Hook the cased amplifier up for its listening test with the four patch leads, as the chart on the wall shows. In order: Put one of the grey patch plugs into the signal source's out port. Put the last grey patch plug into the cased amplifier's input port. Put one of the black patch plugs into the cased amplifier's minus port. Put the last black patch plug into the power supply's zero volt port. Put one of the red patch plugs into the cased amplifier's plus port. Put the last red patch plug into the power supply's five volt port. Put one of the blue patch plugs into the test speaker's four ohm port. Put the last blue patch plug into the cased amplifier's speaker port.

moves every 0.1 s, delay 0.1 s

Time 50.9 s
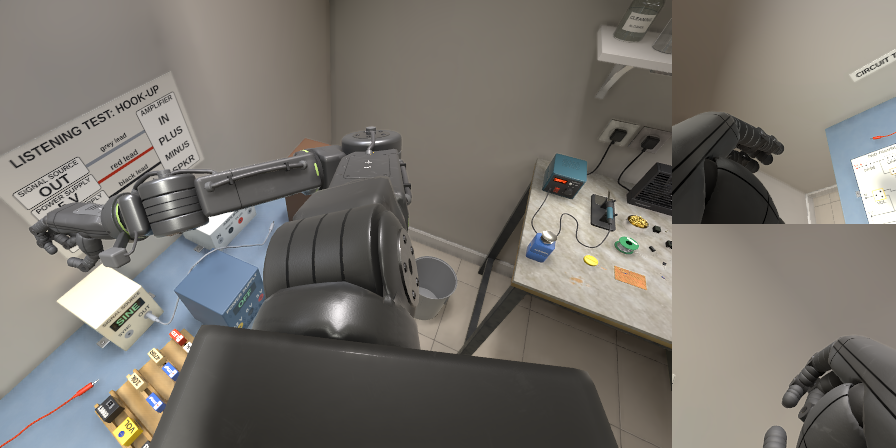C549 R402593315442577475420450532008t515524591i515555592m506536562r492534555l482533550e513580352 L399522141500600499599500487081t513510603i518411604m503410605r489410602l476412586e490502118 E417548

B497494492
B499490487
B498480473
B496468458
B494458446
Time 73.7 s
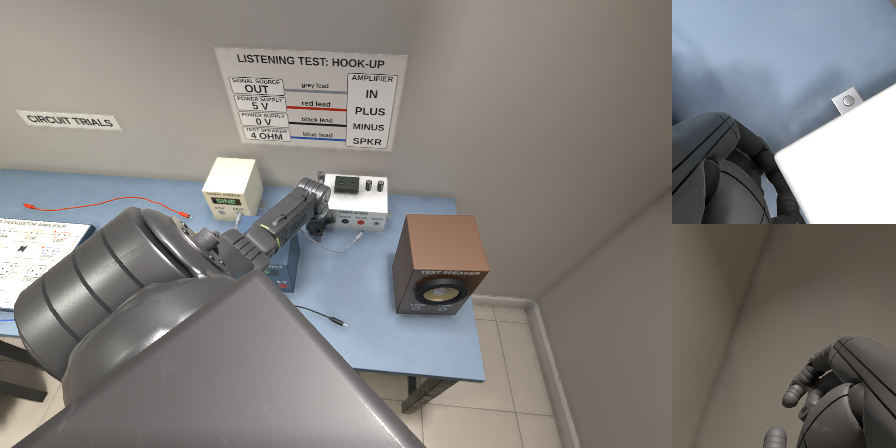C553 R626592251518578560575450542008t515524591i515555592m506536562r492534555l482533550e584578141 L495688391564574521576436493000t515467589i517459590m506463553r492464547l482465542e457614315 E546553

Lt502483489i503515488
Lt502486492i503512492m500499498r500499499l500499499
L499499498t501489493i502509493m500500499
L499498496t500497497i500500497m500500502r500501501l500500501
L499497492t499508499i499488500m500500505r500502505l501502505
L499496487501501501500t499514502i498482502m500501506r500501506l501503507
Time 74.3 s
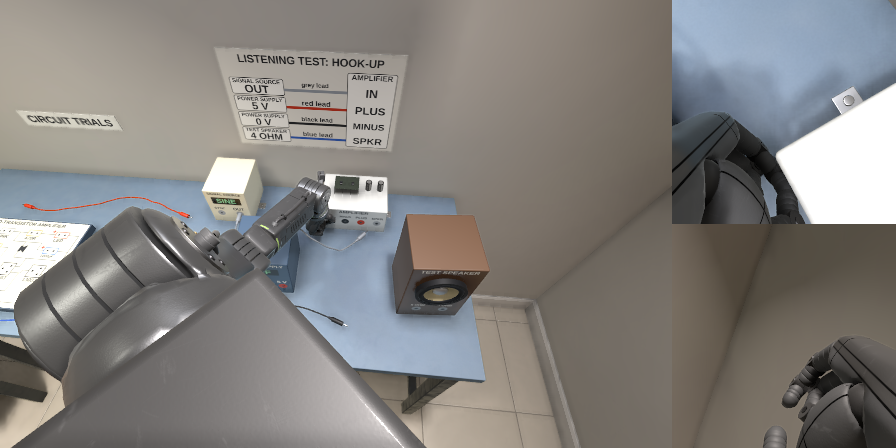C553 R626592251518578560575450542008t515524591i515555592m506536562r492534555l482533550e584578141 L495688390564574521576436493000t515467589i516456589m506462554r492465548l482465544e456615314 E546553

L501494483502502502500i498485502m499501508r500501505
L505491480504504505500t500507501r500500502
L511488479507507508500r500500502
L517486480511511513500l500500501
L523487482514514517500i500501500r500500502
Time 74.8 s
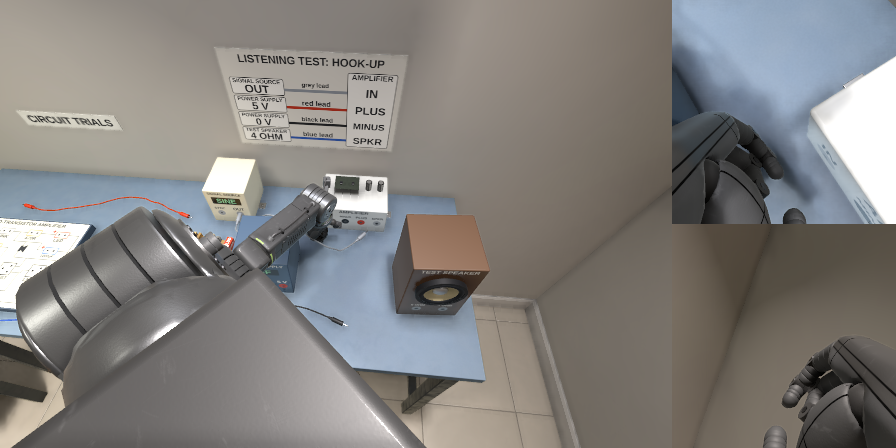C553 R626592251518578560575450542008t515524591i515555592m506536562r492534555l482533550e584578141 L498684383559578522581444483015t514480591i514441592m505464562r492465554l482467549e451618307 E546553

L527490484516516520500l500500501
L531494488518517521500t500499500
L532498491518518522500r500501501
L531502493518518521500
L527504495516516519500
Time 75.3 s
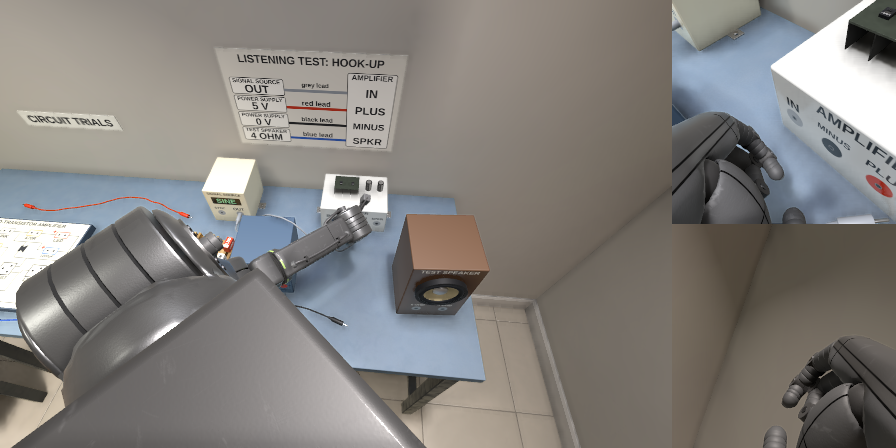C553 R626592251518578560575450542008t515524591i515555592m506536562r492534555l482533550e584578141 L509682378539587531585478452014t514479590i514442592m505464562r492466556l482467550e457620305 E546553

L522505497513513515500e520500503
L516504498510509511500
L510503499507506507500
L505502499504504504500
hold
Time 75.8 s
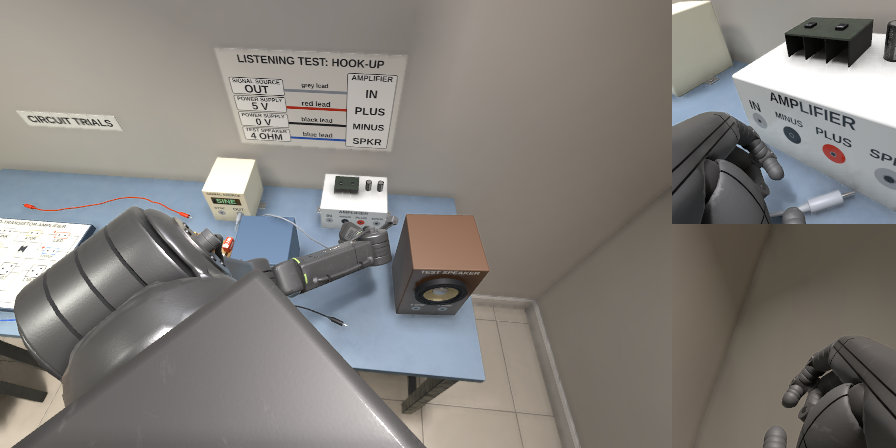C553 R626592251518578560575450542008t515524591i515555592m506536562r492534555l482533550e584578141 L516684378530587538580499440014t514479590i514442592m505464562r492466556l482467550e463620306 E546553

hold
hold
L500503503
L500507506499500500500
L501513512
L502518516
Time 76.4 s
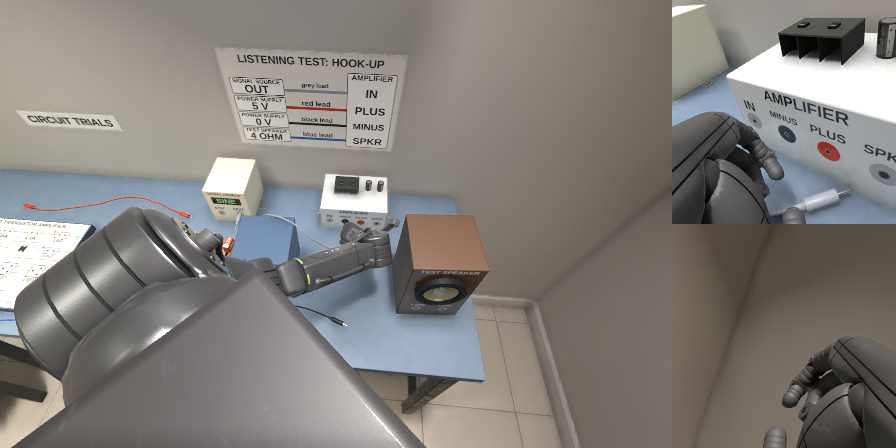C553 R626592251518578560575450542008t515524591i515555592m506536562r492534555l482533550e584579141 L516686379530588538579500438014t514479590i514442592m505464562r492466556l482467550e466620307 E546553

L502522517499500501500
L502523514
L501520509
L500516504
L499511502
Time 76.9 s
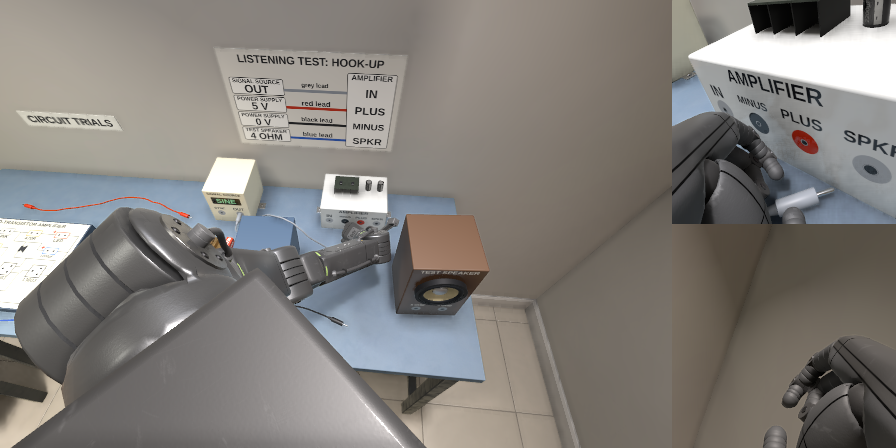C553 R626592251518578560575450542008t515524591i515555592m506536562r492534555l482533550e584578141 L517694384529588537579500438014t514479590i514442592m505464562r492466556l482467550e476617310 E546553

L498508500
hold
hold
hold
hold
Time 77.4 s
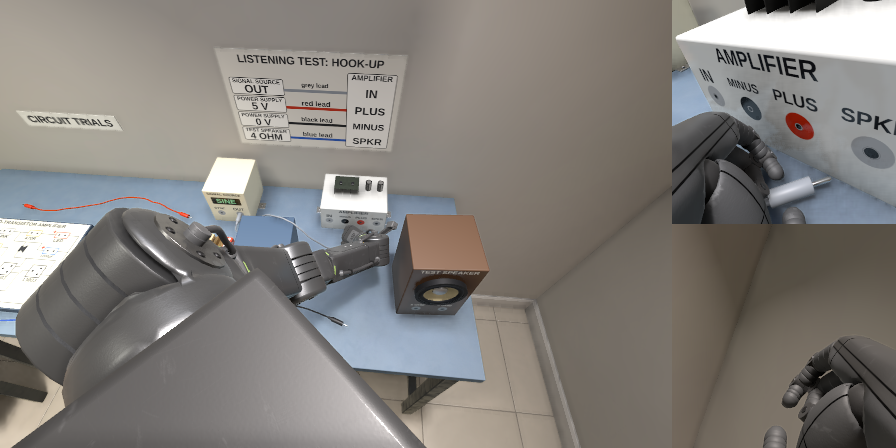C553 R626592251518578560575450542008t515524591i515555592m506536562r492534555l482533550e584579141 L517698385529588537579500438014t514479590i514442592m505464562r492466556l482467550e480616311 E546553

hold
L499500499t500496500i500505500
L499500499499499500500
Lt500496500i500505500
Li501505500
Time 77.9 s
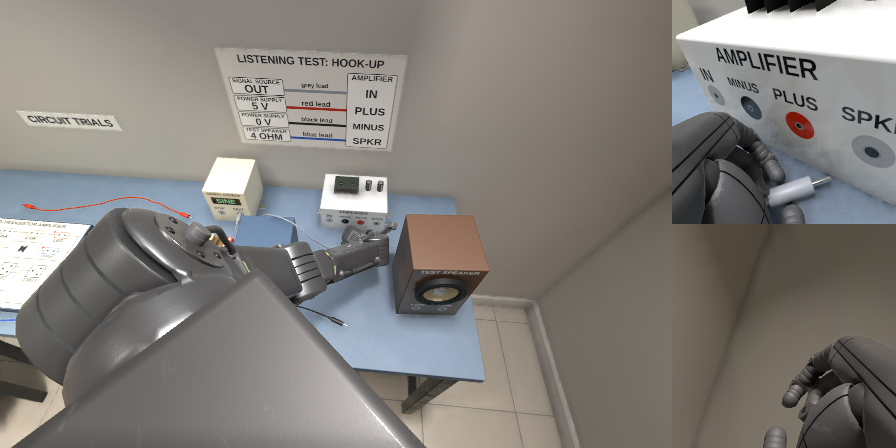C553 R626592251518578560575450542008t515524591i515555592m506536562r492534555l482533550e584579141 L517698385529588537579500439009t514476591i515446592m505464562r492466556l482467550e481616311 E546553

Lt500498500i501505500
Lt500498500i501505500
Lt500498500i500505500
Lt500497500i500505500
Lt500499499i500503498
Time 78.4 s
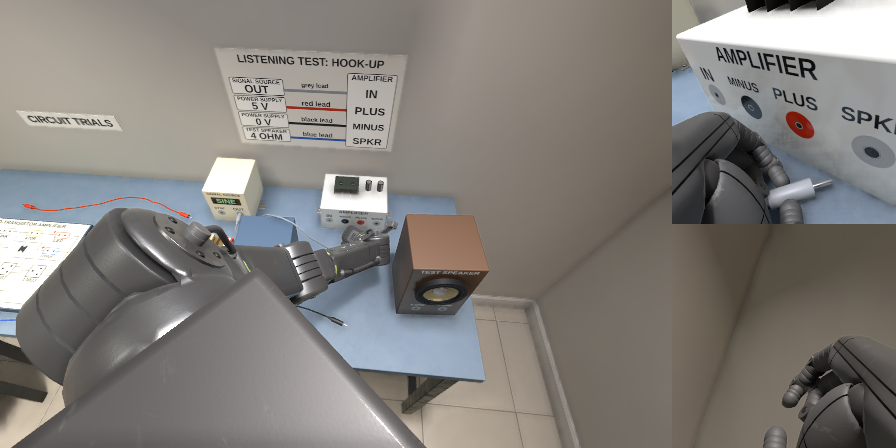C553 R626592251518578560575450542008t515524591i515555592m506536562r492534555l482533550e584579141 L517698385528589537579500439003t515473591i515452592m505464562r492466556l482467550e481616311 E546553

Lt501493497i502508496m500500498r500500498l500500498
Lt501489494i502512493m500500497
Lt501488494i502512493r500500497l501500498
Lt501490496i500509495m500500497l501499498
Lt501493497i499506497r500500498
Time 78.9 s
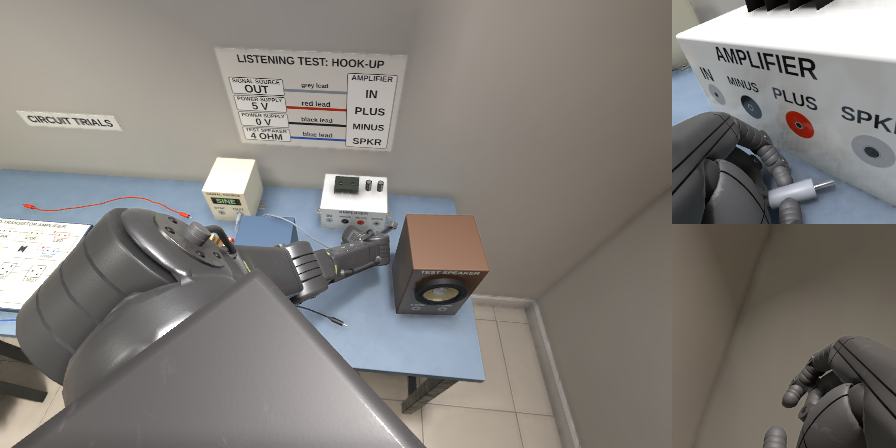C553 R626592251518578560575450542008t515524591i515555592m506536562r492534555l482533550e584578141 L517698385528589537579500439001t514472590i517454592m505464559r492466553l482467548e481616311 E546553

Lt501495498i500505498m501500497r500500498l500500498
Lr500500498l500500498
Lt501494498i501506497m500500497r500500498
Lr500500498l500500498
L499498500
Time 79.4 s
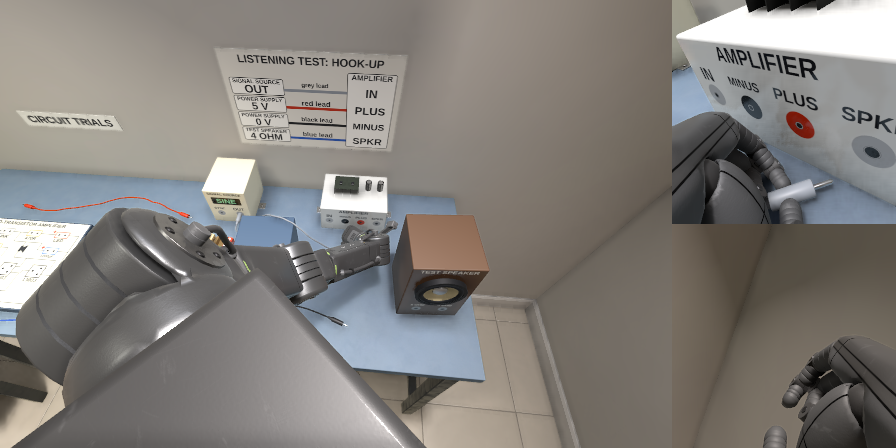C553 R626592251518578560575450542008t515524591i515555592m506536562r492534555l482533550e584579141 L517698385528589537579500439002t515473591i515454592m505464555r492466550l482466545e481616311 E546553

L499496500m500499499r500499498l500499499
L498492499500499498500
L495489497499497496500
L490486494498494493500
L485484492496491490500m500500499r499499499l500499499
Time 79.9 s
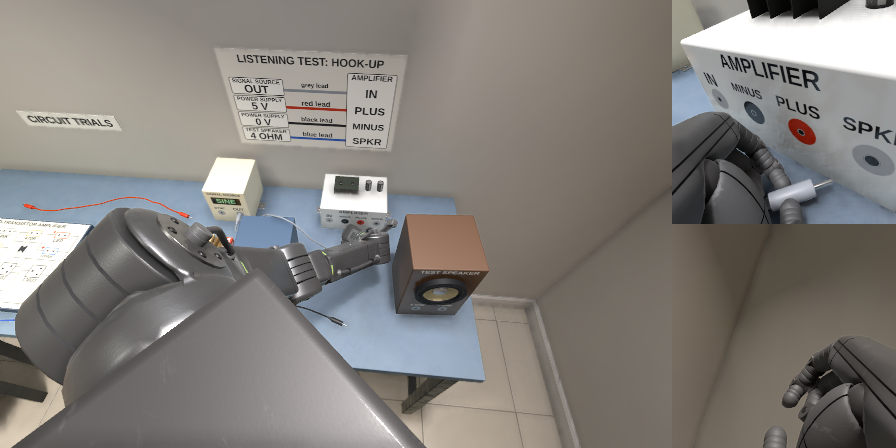C553 R626592251518578560575450542008t515524591i515555592m506536562r492534555l482533550e584579141 L517695384530588537580497441002t515473591i515454592m505463554r492466548l482466544e475617309 E546553

L479484489494487486500t500493497
L475486486492483482500t501492497i502508496
L471488483491480479500t501491496i502509495r500499499e460506485
L469490482491478477500t501490495i501510494e460505483
L467490481490477477500t502488494i500510493
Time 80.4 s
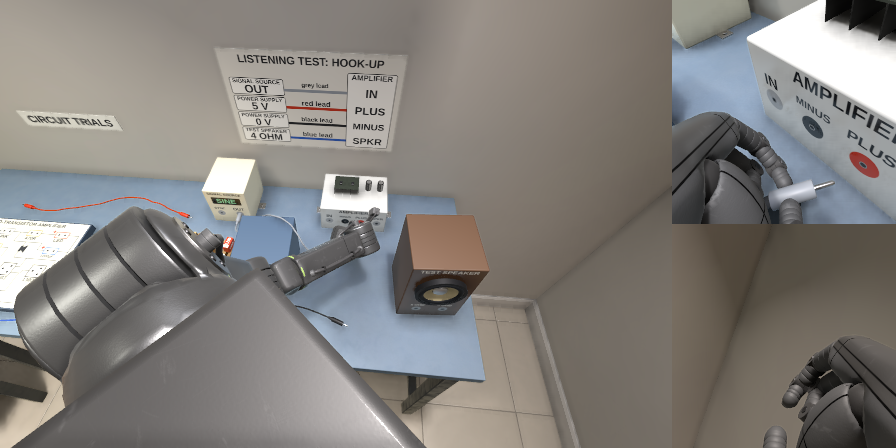C553 R626592251518578560575450542008t515524591i515555592m506536562r492534555l482533550e584579141 L508689379542583536588473461002t514473591i518454592m505463553r491464547l482465543e458621303 E546553

L467490481490477477500t502487494i499511493
L470491483491479479500t503487494
L474492485492482481500
L479494488494486485500
L484495491495489489500t503491496i502508496
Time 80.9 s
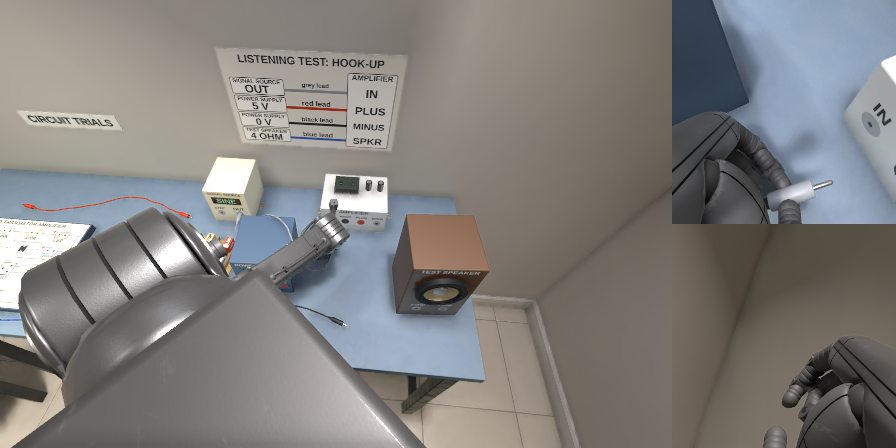C553 R626592251518578560575450542008t515524591i515555592m506536562r492534555l482533550e584578141 L496685372555573541582442494002t514473591i516454592m505463553r492464547l482465543e446622295 E546553

L490497494497493493500i501506497m500499500
Lt502493497i500505497
L497500498
hold
Lt501494497
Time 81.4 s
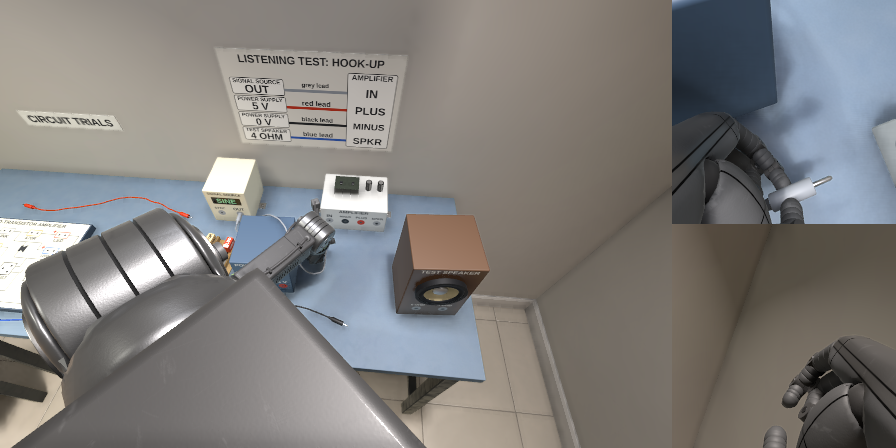C553 R626592251518578560575450542008t515524591i515555592m506536562r492534555l482533550e584578141 L493684370557570543577436502003t515473591i515453592m505462553r492464547l482465543e444622292 E546553

hold
L500500500
L500502505499501500500
L501504511498502500500
L501507520497504500500
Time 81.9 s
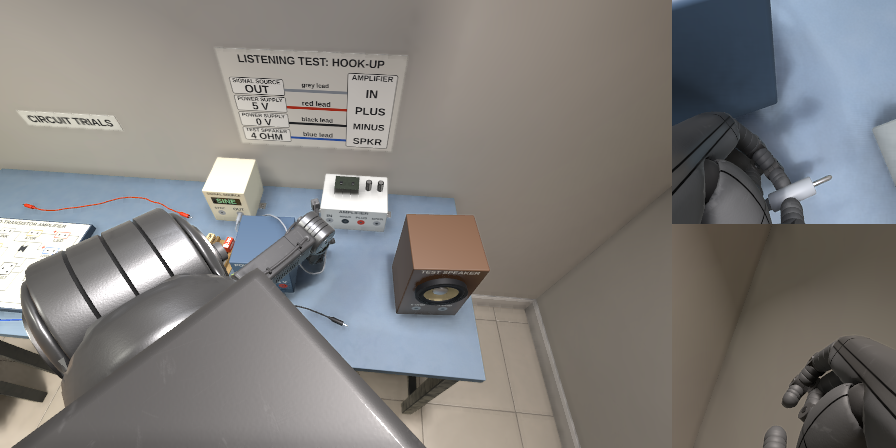C553 R626592251518578560575450542008t515524591i515555592m506536562r492534555l482533550e584578142 L493685371557570542577436502003t515473591i515453592m505462553r492464547l482465543e444622293 E546553

L501509526497506500500e510493528
L500509526497505500500t500493497i501507497
L500507521497504500500t501492497i502508496
L499504513t501491496i502509495
Lt501492497i501508496
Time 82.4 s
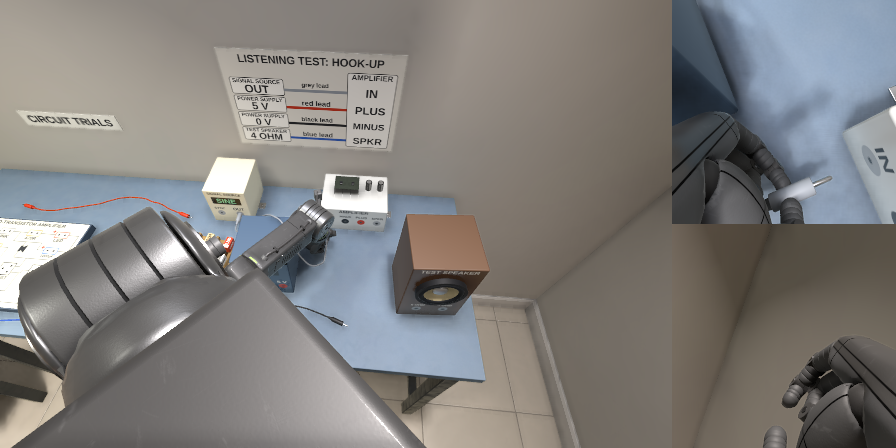C553 R626592251518578560575450542008t515524591i515555592m506536562r492534555l482533550e584578141 L494689380560572535577436500002t515473591i516454592m505462553r492464547l482465543e449619303 E546553

L499500501500501500500t501494498i500506497
hold
hold
hold
hold
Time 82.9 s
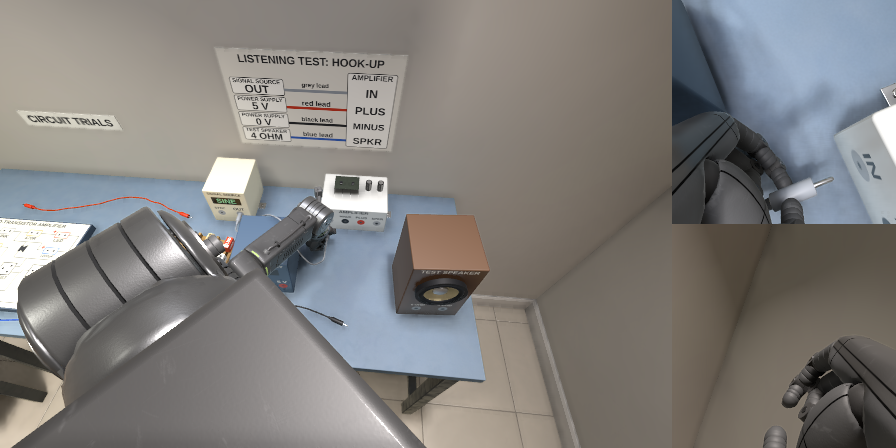C553 R626592251518578560575450542008t515524591i515555592m506536562r492534555l482533550e584578141 L494689381560572534577436499003t515473591i516454593m505462553r492464547l482465543e450619304 E546553

L499499502
L500499505
L500499509500500499500
L500500512
L500500512
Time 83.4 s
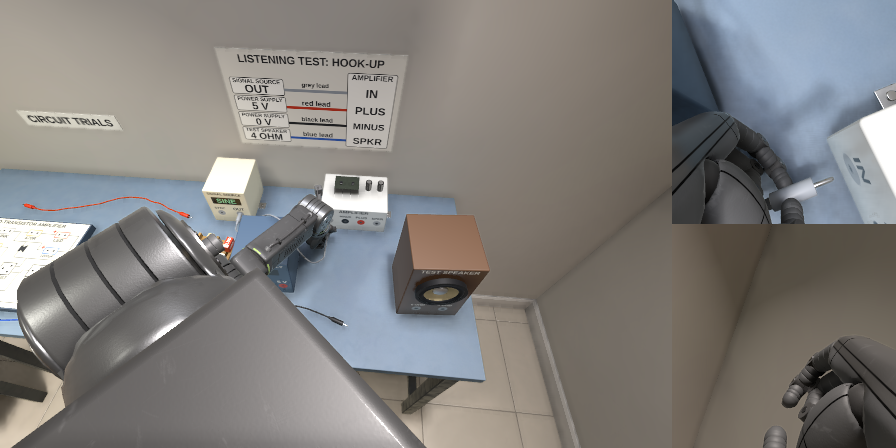C553 R626592251518578560575450542008t515524591i515555592m506536562r492534555l482533550e584578141 L494689383561572534577436499003t515473591i516454593m505462553r492464547l482465543e451619305 E546553

L500500510
L500499506
L500499504
hold
hold
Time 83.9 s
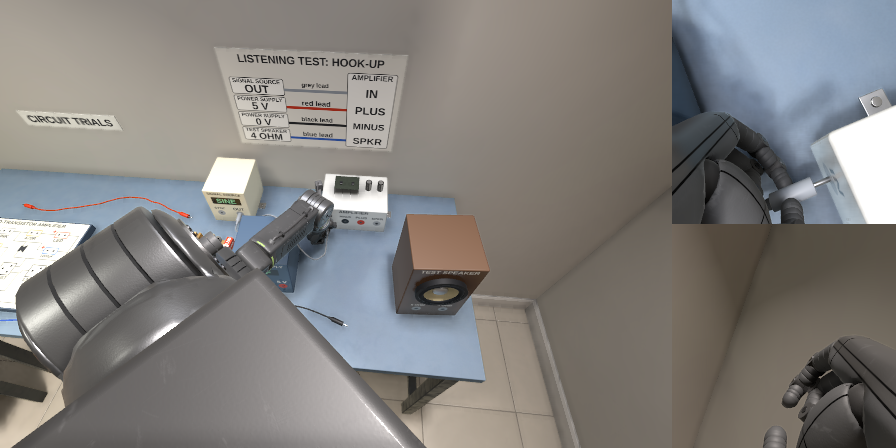C553 R626592251518578560575450542008t515524591i515555592m506536562r492534555l482533550e584578141 L494689387561572534576436499003t515473591i516454593m505462553r492464547l482465543e453618308 E546553

hold
hold
Lt501491496i501509495m500501501r500500501
Lt502487494i502512492
L499499501t502485492i502514490
L500499502t502483491i502516489
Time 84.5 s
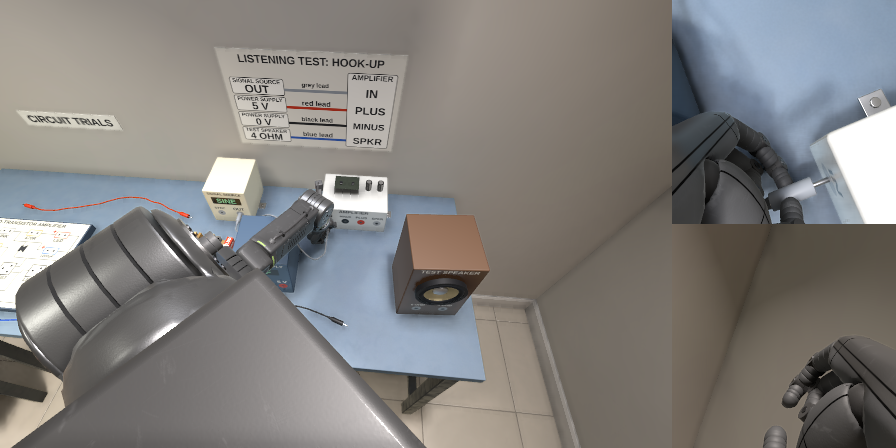C553 R626592251518578560575450542008t515524591i515555592m506536562r492534555l482533550e584578141 L495689387561572534576436499001t515472591i516454592m505463553r492464547l482465543e453618308 E546553

L500499504t502488494i503511493m500499499r500499499
L500499507t502490495i502510494
L501499509t503488494i503511493
L501499511t503486493i503513491
L502499511t503485492i503515490
